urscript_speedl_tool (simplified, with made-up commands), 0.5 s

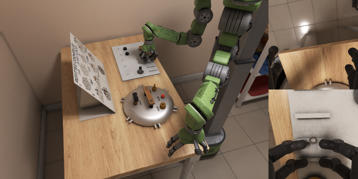R 76 936 1209, 0 100 0, -97 0 -26, 20, tips 18 -18 131, 18 18 131, -18 17 130, -18 -18 130. L 195 792 419, 0 100 1, -100 0 -7, 126, tips 18 74 147, 18 -74 147, -18 -74 147, -18 74 147. Base. Camera 1730, -2 72 70, 100 3 0

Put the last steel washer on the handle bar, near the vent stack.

right: speedl(in_tool([0.000, 0.000, 0.018, -0.01, -0.01, 0.00]), a=5)
right: rq_move(214)
right: set_thumb([0.000, 0.000, 0.000])
right: set_index([0.000, 0.000, 0.000])
right: set_middle([0.000, 0.000, 0.000])
right: set_ring([0.000, 0.000, 0.000])
left: speedl(in_tool([0.000, 0.000, 0.000, 0.00, 0.00, 0.00]), a=5)
left: rq_move(0)
left: set_thumb([0.000, 0.000, 0.000])
left: set_index([0.000, 0.000, 0.000])
left: set_middle([0.000, 0.000, 0.000])
left: set_ring([0.000, 0.000, 0.000])
set_base([0.000, 0.000, 0.000])
